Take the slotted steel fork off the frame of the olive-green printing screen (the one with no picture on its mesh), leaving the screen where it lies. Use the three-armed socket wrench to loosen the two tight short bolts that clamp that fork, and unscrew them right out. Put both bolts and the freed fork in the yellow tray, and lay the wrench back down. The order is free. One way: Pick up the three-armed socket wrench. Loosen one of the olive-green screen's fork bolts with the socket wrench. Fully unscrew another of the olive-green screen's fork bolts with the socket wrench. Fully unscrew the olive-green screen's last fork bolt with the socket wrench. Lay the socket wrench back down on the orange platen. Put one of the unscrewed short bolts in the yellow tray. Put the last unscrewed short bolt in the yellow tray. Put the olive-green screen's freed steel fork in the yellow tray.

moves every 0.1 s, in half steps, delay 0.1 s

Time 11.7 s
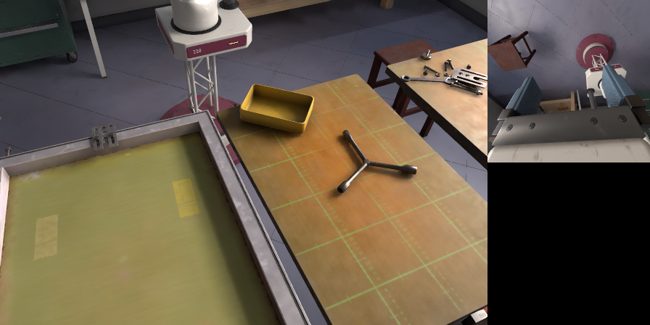C549 R570577530500600500407500462094e456485628

hold
R499504479
R495512447
R491520416
R489522399
R490524389
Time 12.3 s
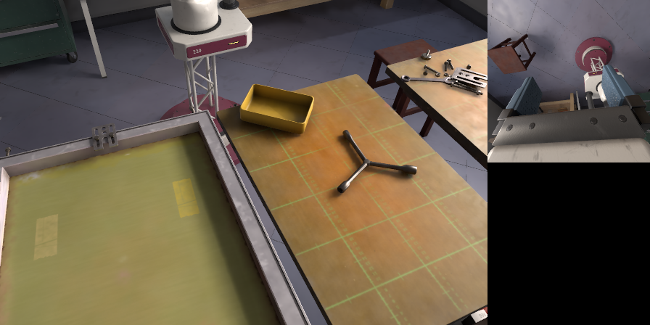C549 R569579517500600500407500462094e460486624

R489526387
R488526385
R488526385
R487526384
R489526382
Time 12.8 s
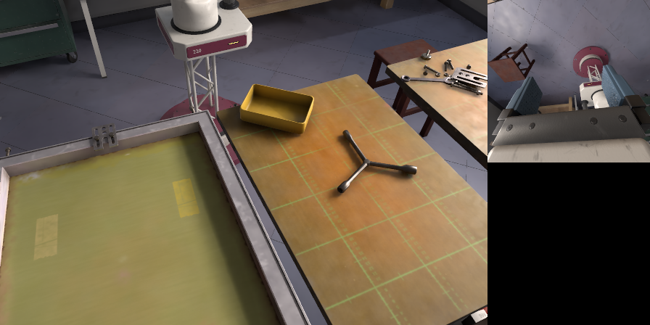C549 R566586486500600501407500462094e473489606

R489526382
R490524384
R488524385
R488526385
R490526384
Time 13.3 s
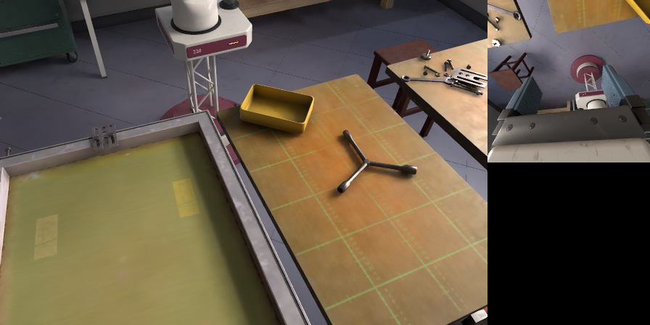C549 R563593455500600501407500462094e482496583

R490524384
R490524384
R489524382
R489524391
R490522403
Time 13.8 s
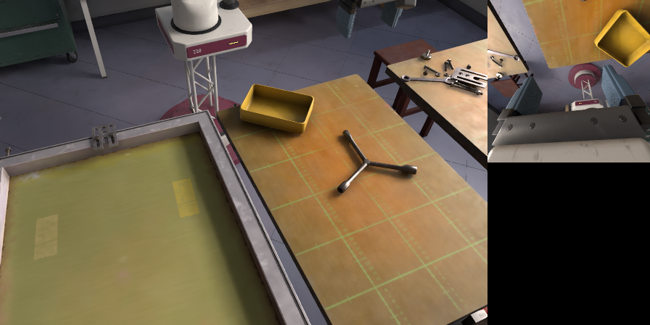C549 R560599423500600501407500462094e490507559

R495518419
R495514435
R496510451
R496510463
R499506475
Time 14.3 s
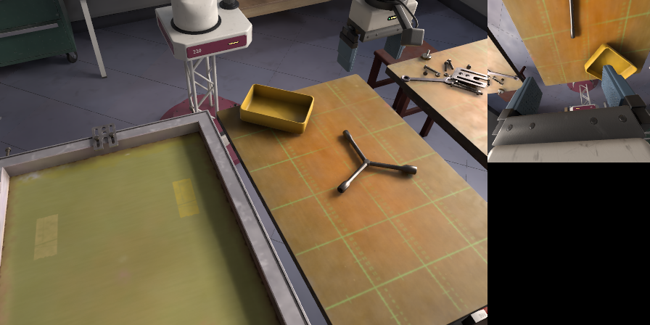C549 R558603406500600500407500462094e493517543

hold
hold
hold
hold
R501532486500504500460
R502564473500506500460
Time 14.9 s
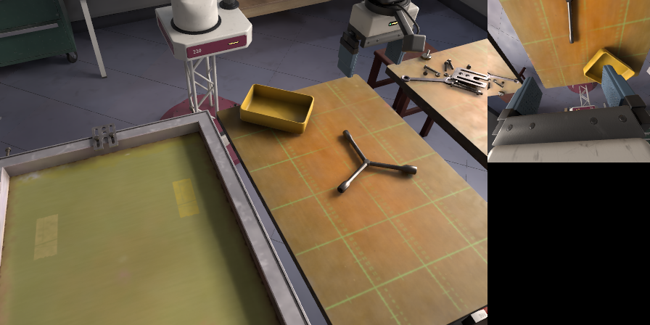C549 R558604403500600500407500462094e494518541

R503584467500508500460
R502578466500508500460
R501572471500508500460
R501558476500506500466
R502542480500504500500
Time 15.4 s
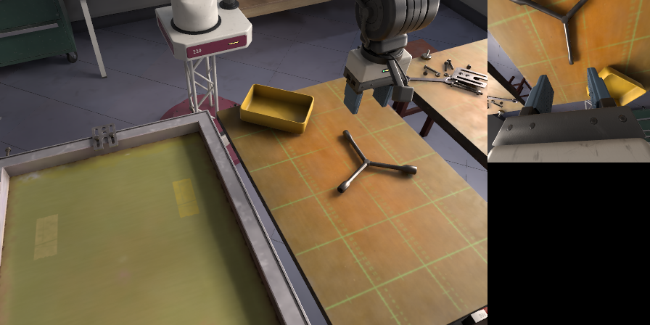C549 R559623395500600500405500469054e497528531

R501534486500504500500
R500518493
hold
R500500500
hold
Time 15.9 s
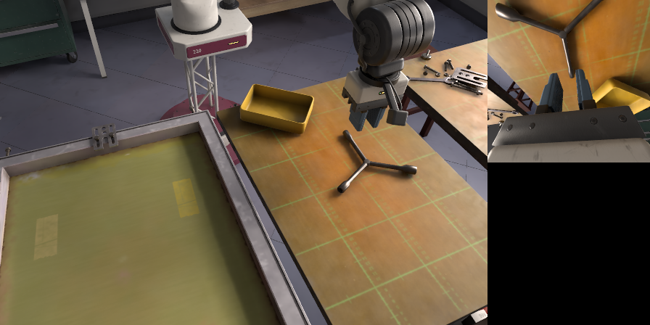C549 R559630392500600500404500472023e498531527

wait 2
R500534500
R500566500
R500572500
R502548499
R500538500
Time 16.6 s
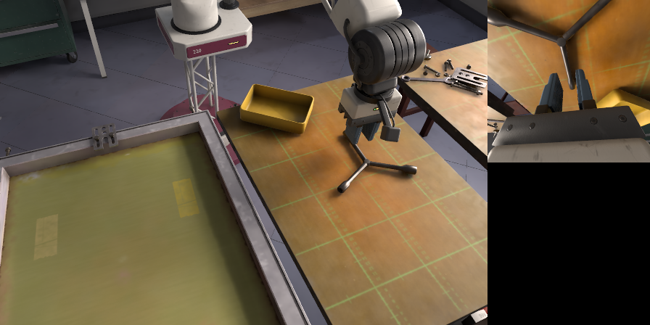C549 R559641392500600500404500472023e499535525

R500530500
R500522500
R500516500
R500512500
R500508500
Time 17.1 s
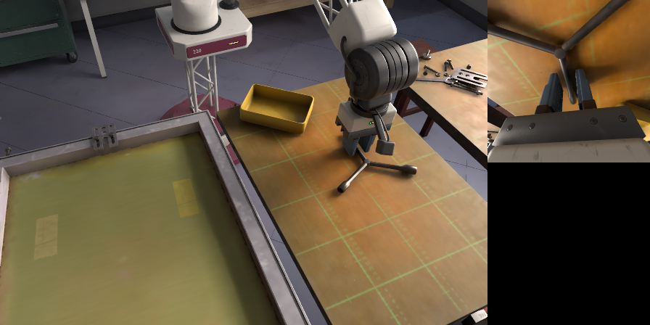C549 R559648392500600500404500472023e500537523

hold
R500500500500500500477
hold
hold
hold
hold
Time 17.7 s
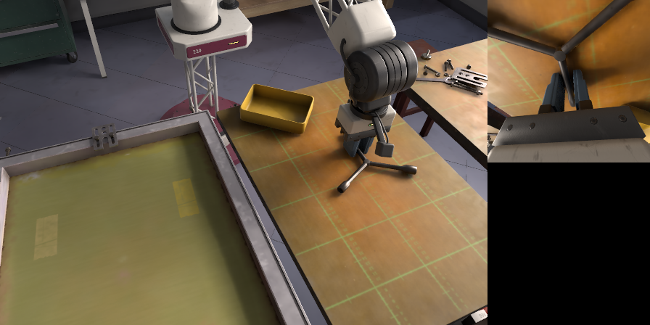C549 R559649392500600500404500471010e500538523

hold
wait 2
R501482502501504494500
R503464501503510486500
R504456500506518475500
R508462502511526465500
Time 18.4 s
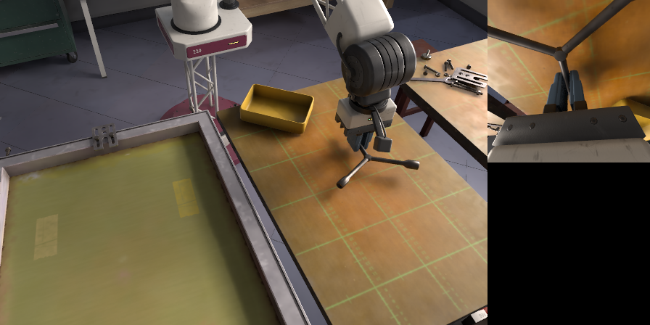C549 R559644392507600502403507477008e499536523

R508458502517534455500
R510450501519542446500
R512442500520550441500
R511436498523554439500
R508434498525556438500
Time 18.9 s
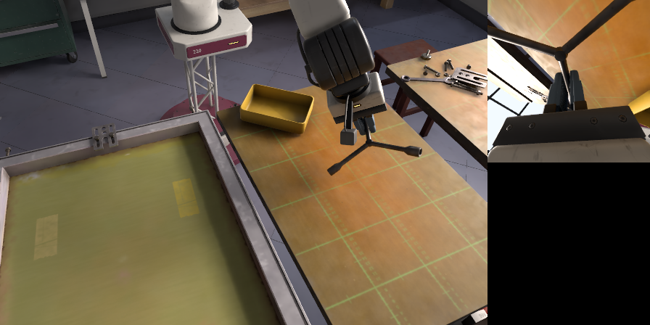C549 R562632392552585506415551517008e489531525

R506434494524558440500
R509436488526558444500
R512438481529558444500
R516446469531560443500
R520460457534562444500
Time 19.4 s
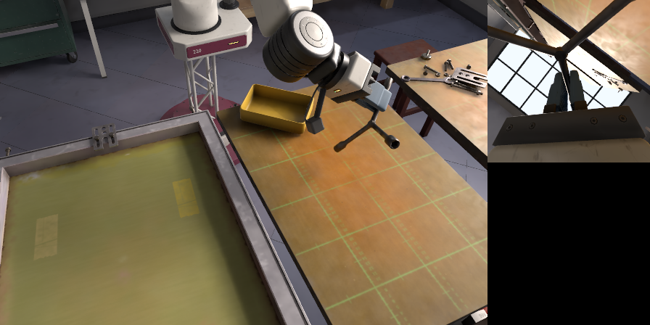C549 R565614389586548485472571565008e481525532

R523476450535560446500
R524492448535560450500
R521512450536558452500
R515524456536558452500
R509536469535554455500e525530503
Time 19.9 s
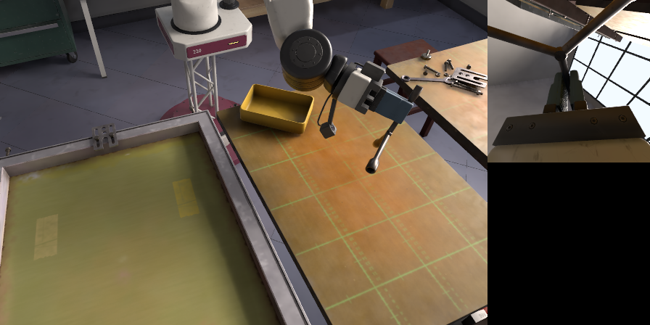C549 R571611375583518447542542580008e484527532

R505538481531548460500
R501536490526538465500
R500532496521530473500
R496528498515520482500
R500522500508512490500
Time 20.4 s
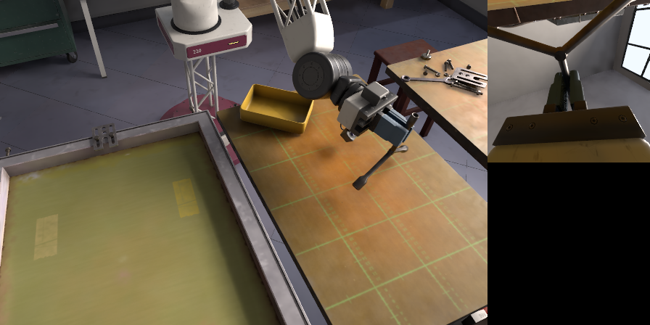C549 R571621371564510423577504564008e490533533

R500520500
R500516500
R500510500
hold
hold
R501504502504486500509
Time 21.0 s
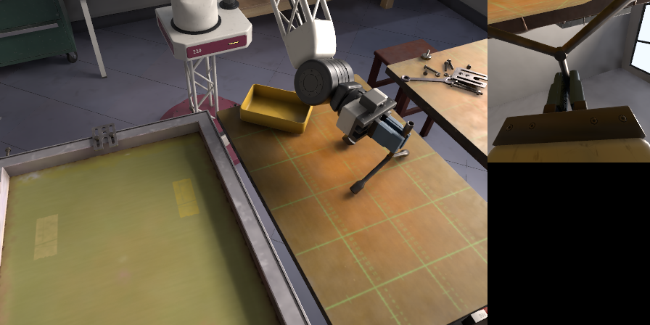C549 R571624371561510422579500561008e491535533

R502506503506472501500
R499508503507464503500
R499508503508464502500
R499510503508464505500
R500508504507464507500
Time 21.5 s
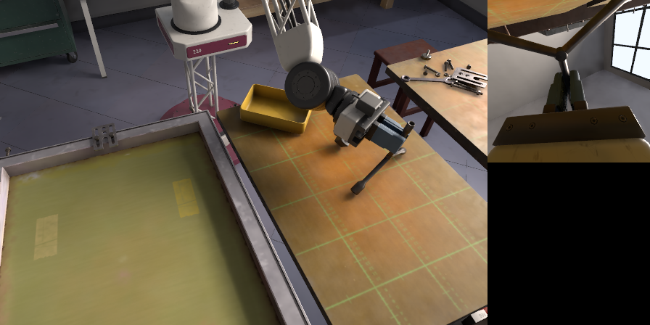C549 R572625372577514438563498578009e488535528

R498506504507464507500
R498506504505462509500
R499508503506462510500
R501508502506464513500
R499506503506464513500
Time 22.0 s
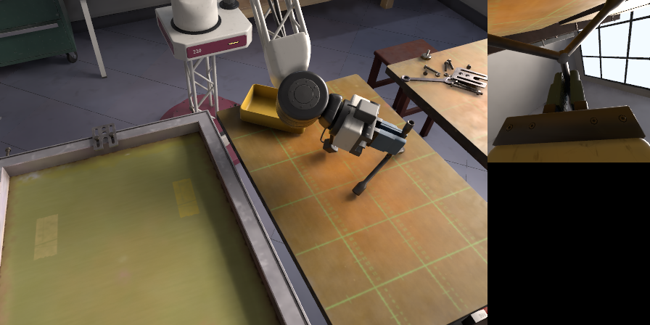C549 R572626373592523467534496594009e486538520

R499506503503464512500
R501506502503464512500
R502506503503462512500
R499506503501462513500
R499506503500464512500
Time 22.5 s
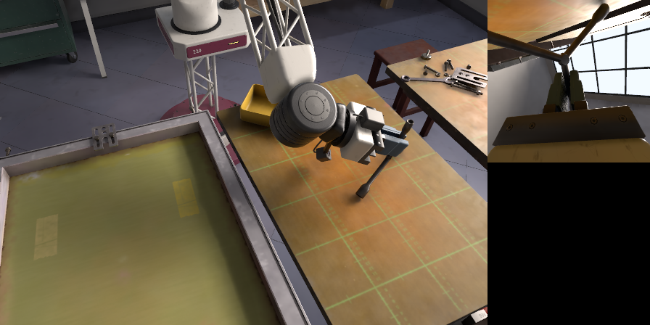C549 R572627374594534500502494600009e486545511

R501506502500464512500
R501506502499464510500
R499506503497464511500
R498506504496464509500
R499504506495464508500
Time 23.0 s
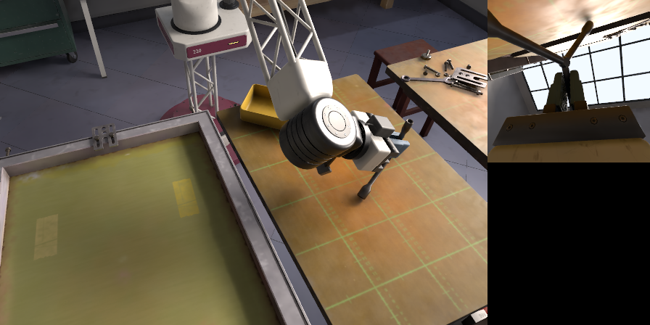C549 R572629375585543530470493595009e489555502

R499506506495464503500
R500506504492464502500
R499504506492466502500
R498504508489472497500
R496504509488480491515
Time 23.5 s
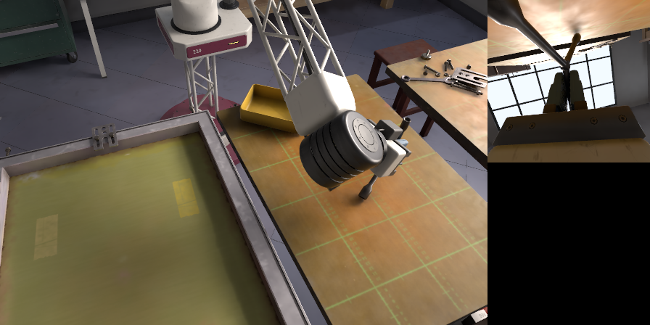C549 R571630376569550553441496581009e493566495

R497502507491488494500
hold
hold
hold
hold
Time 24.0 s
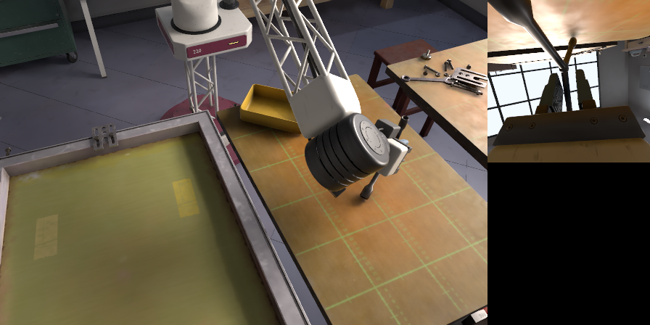C549 R570630377565550557433503574023e493567494

R500502500
R500508500501492502500
R500516500501486502500
R501524502501484502500
R501524502503486501500
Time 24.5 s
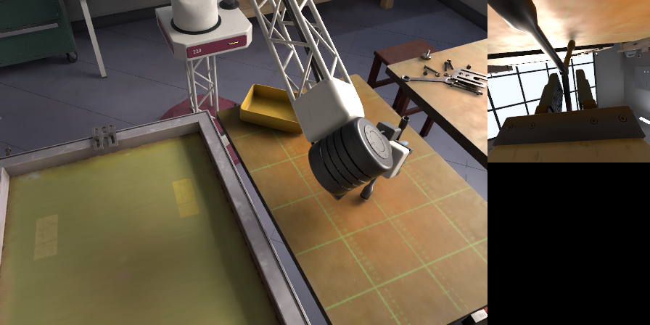C549 R571632377562550560429502571024e494570492

R501522502500490500500
R500520500500494500500
R500510500500496500500
hold
R500502500
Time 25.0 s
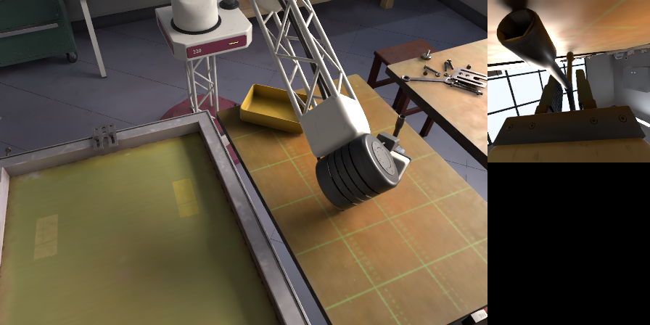C549 R571637377556550565424502565024e496576490

hold
hold
hold
hold
R500500500500500500476
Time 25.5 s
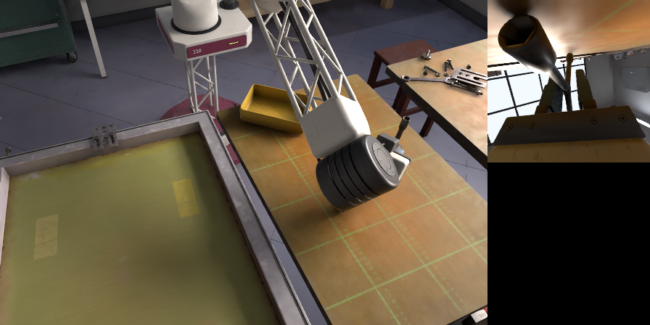C549 R571638377556550566424502564024e496576490

hold
hold
hold
hold
hold
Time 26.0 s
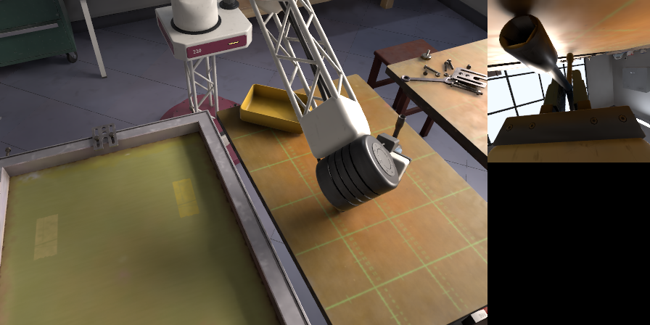C549 R571637377556550566424502564009e496576490

hold
hold
R500476500500502504500
R500452500501506509500
R493430500502516518500
R478426502505524527500
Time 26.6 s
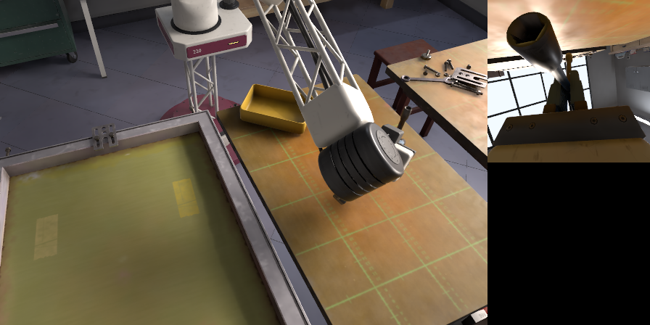C549 R570631377556553564426498567009e496574491

R447424505506532536500
R416438509507538542500
R393458514506542543500
R382480519506544543500
R375490518506546543500
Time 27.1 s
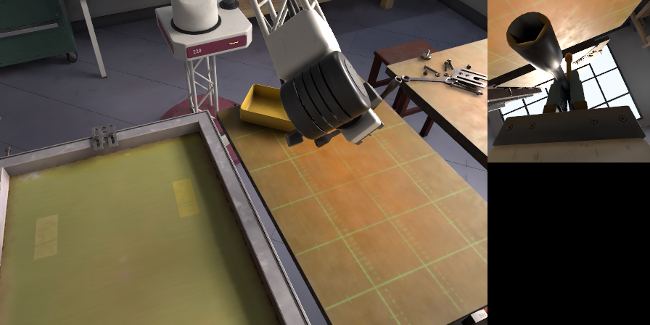C549 R551616380553569549458472586009e487552502

R375492518505546542500
R374490517503546538500
R375492518503546536500
R373492519503548536500
R372492518500550535500
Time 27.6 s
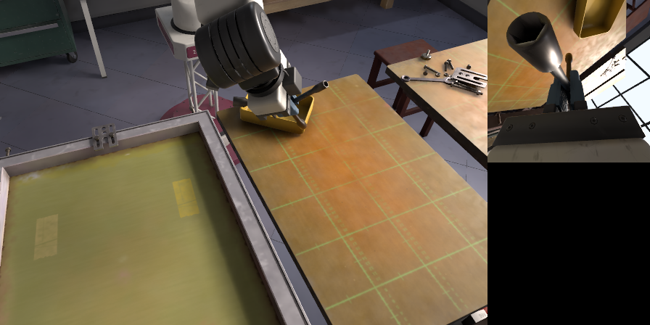C549 R517614385543585530511462592009e471532517

R374490517499548533500
R375492518498548532500
R377492517497548530500
R374490517495548529500
R374490517493550528500
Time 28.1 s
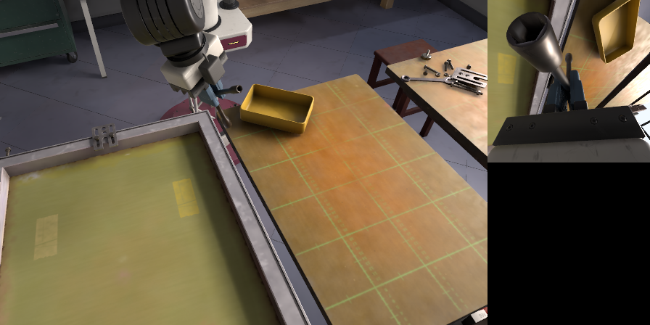C549 R483612390527596513560473575009e459519531

R375490518491550524500
R383490516490544522500
R396490515491538520500
R414494513492532514500
R433494509493526511500
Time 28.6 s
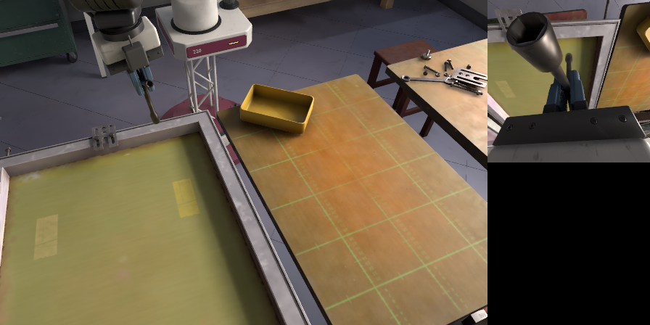C549 R452610394509600497589493545009e450511543

R449494505495520508500
R463496504497514507500
R478498502
R491500501498502501500
R500500500
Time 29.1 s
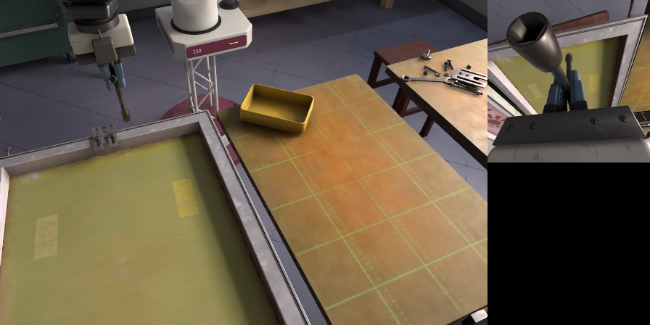C549 R441609396503600493595500533009e447509547

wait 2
R500498500
R492502502497500499500
R475510506491500496500
R463518509485498495500
R460520511482498494500
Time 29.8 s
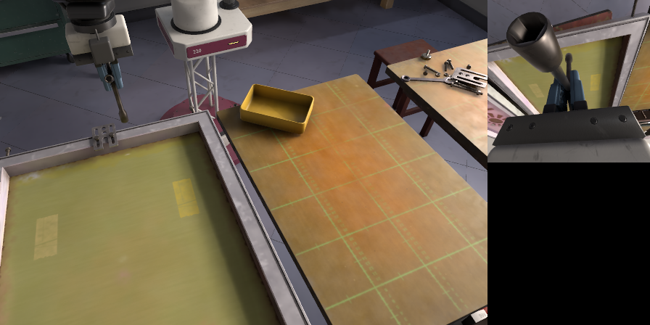C549 R439610396504599490595500532009e446508549

R458522512481500495500
R457520510481500495500
R458518512482498494500
R460520511484498493500
R466516509485498495500
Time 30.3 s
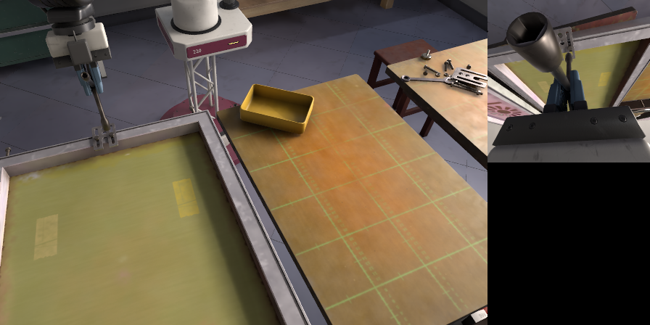C549 R427616399509596473594500533009e441506555

R469512507488500496500
R480512505492500498500
R492512502
R499510498
R502510499
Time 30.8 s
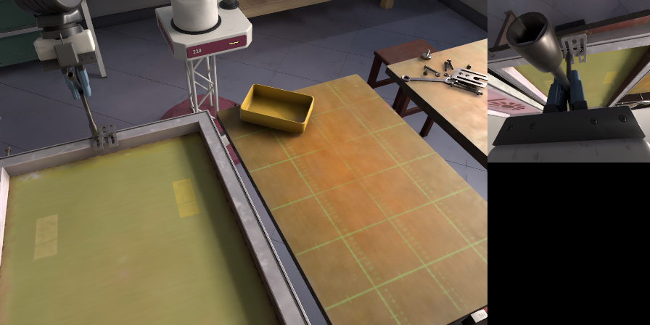C549 R421620400512593464594501534009e438506557

R500506500
hold
hold
R500504500500500500500
hold
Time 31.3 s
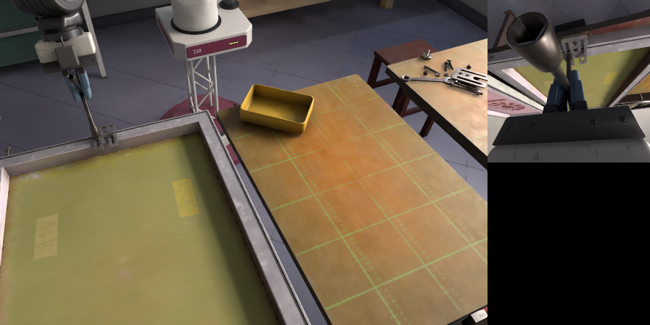C549 R421621400513592464594501534009e438506557

hold
R500502500
R502498499
R501498497
R501498494
R502498492504500500500
R504498488509500504500
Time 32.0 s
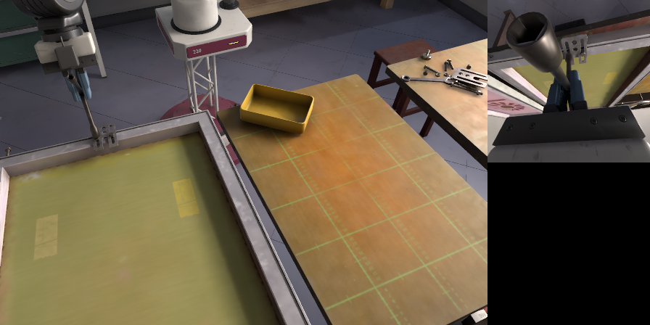C549 R421621400513592464594500534009e438506557

R505496485516500507500
R507496484520500509500
R506496487518500506500
R505500490512502504500
R502498492510500505500
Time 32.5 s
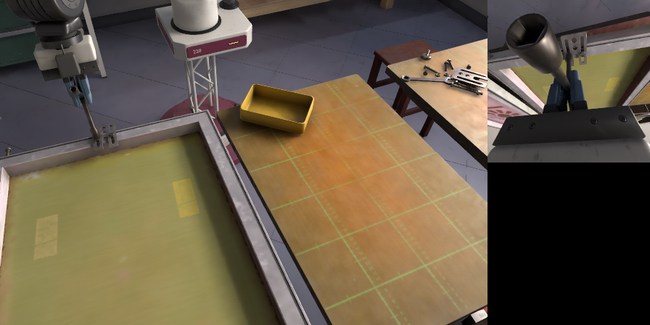C549 R422620397508597478594500534009e439509550

R502502492512500504500
R503502489515500505500
R504502488519500507500
R503502493513500506500
hold
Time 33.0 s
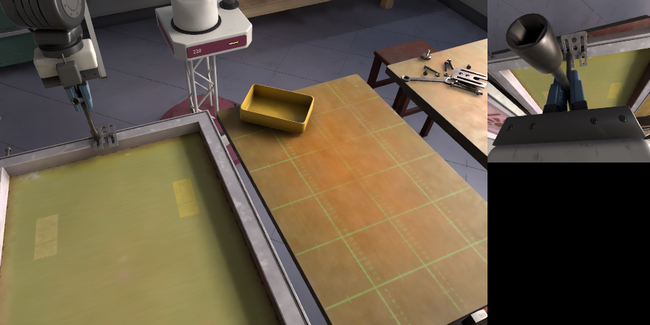C549 R423620394503600491594500534009e440512543

R500502500
hold
R500502500500498500500
R500502500500480500500
R502500499499462503500
R502500499499454503500
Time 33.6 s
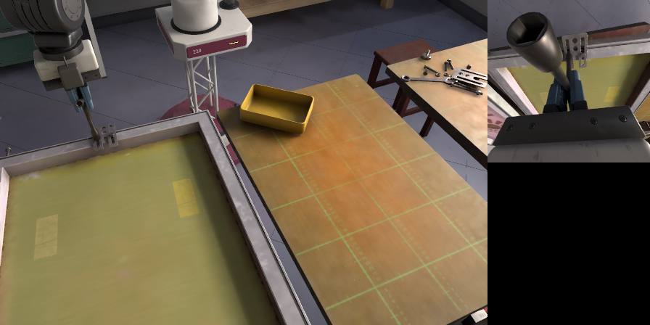C549 R423620394503600493591501542009e440513542

R500500500499450503500
R499500498499448503500
R500500500498448504500
R500500500498446504500
R500500500499446503500
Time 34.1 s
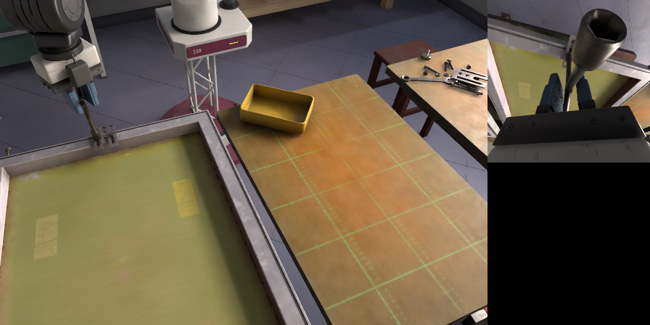C549 R423620394503600493566504575024e440513542

R500500500500446504500
R500500500499446506500
R500500500499444503500
R499500498499442503500
R499500498498442504500
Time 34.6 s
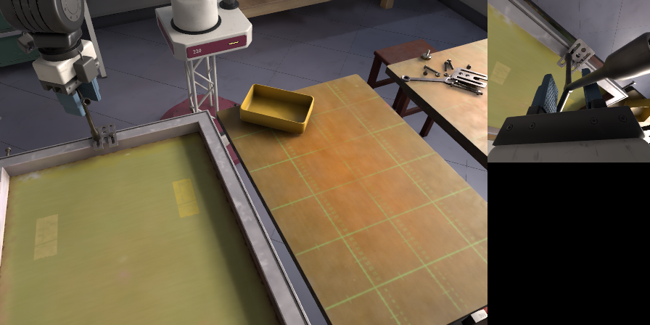C549 R423620393503600493530505595039e440513542

R502500499498442504500
R502502499499446503500
R500500500499460503500
hold
R500500500500494500500
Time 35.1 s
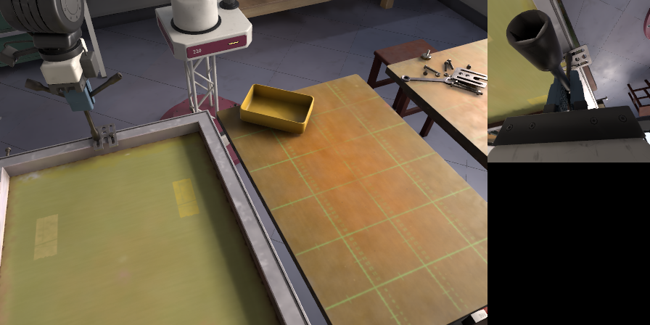C549 R423620393502600493490507599009e440513541

hold
hold
R500500500499484503500
R502500499499464503500
R502500499499442506500
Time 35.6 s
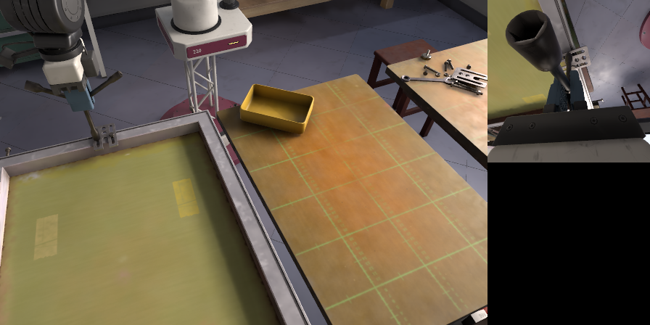C549 R423620393502600493482507598009e440513541

R500500500499424506500
R500500500499412506500
R500500500499408506500
R500500500499406506500
R500500500499404506500
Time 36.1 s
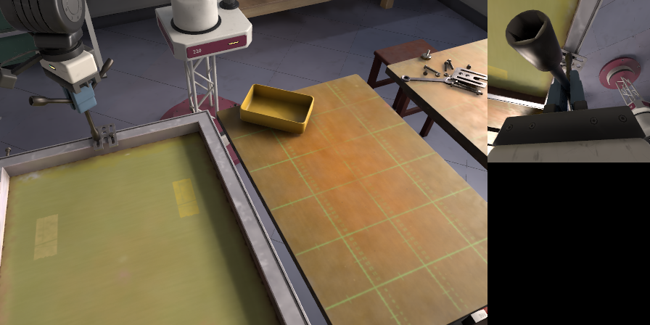C549 R424620393502600493417505556009e440514541

R500500500497404507500
R502500499497406507500
R502500499500406507500
R500500500500406507500
R501500502499406506500
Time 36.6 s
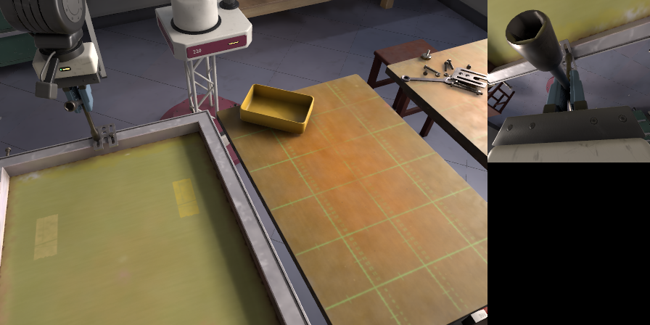C549 R424620393502600494404500471009e440514541

R501500502497404507500
R500500500497404507500
R500500500499406506500
R500500500499406506500
R500500500499406506500
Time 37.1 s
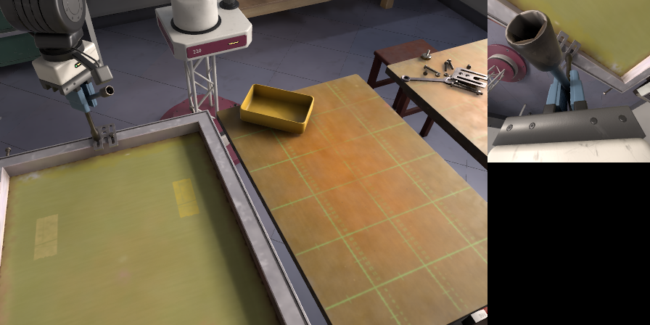C549 R424620393502600493462495407009e440514541

R500500500499406506500
R501500502497404507500
R501500502497404507500
R500500500499406506500
R500500500499414506500
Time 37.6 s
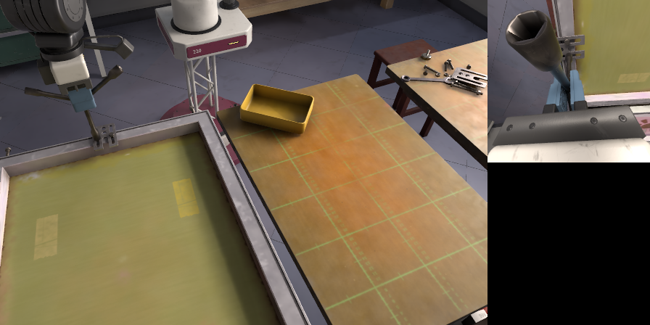C549 R424620393502600493541493409009e440514542

R500500500499428506500
R498494501499456503500
R498486501500488500500
R501484502499516498500
R501488502501536497500
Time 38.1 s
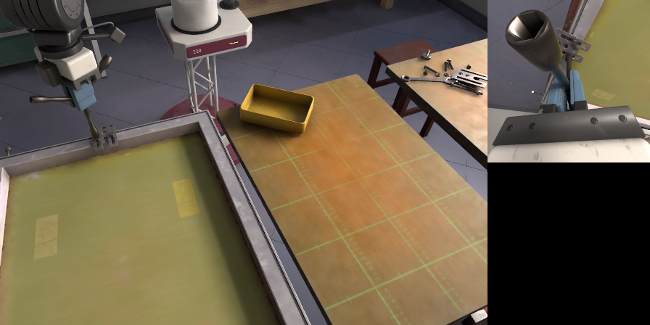C549 R424618393502600494579494439009e440514542

R500494500502554496500
R499494498502574496500
R500496500501588494500
R503496501501592494500
R503498501501592494500
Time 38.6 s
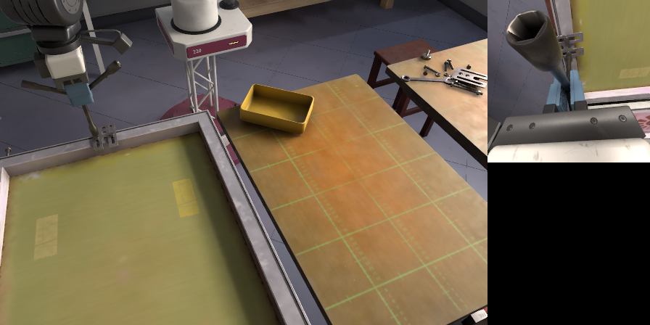C549 R424617394502600493527493404009e440513543

R503498501501594494500
R504498502503594493500
R506498501503594493500
R507498500501594494500
R508500502501594494500
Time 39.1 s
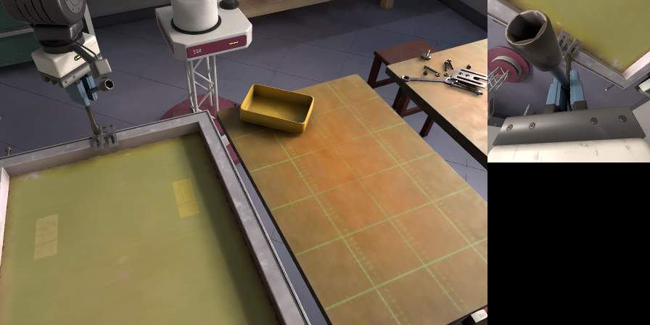C549 R425617394502600494444496418009e440513543

R507500503500592493500
R507500503502592492500
R508498502503594493500
R508498502503594493500
R508498505501594494500
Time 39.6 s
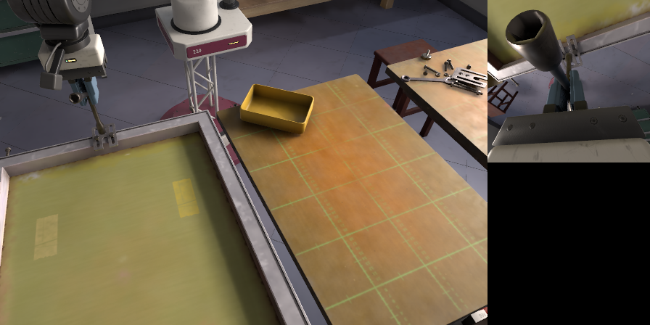C549 R427617394502600494400501490009e441512544

R508500505501594494500
R508500502501594494500
R508500502503594493500
R507498503503594493500
R507498503501594494500
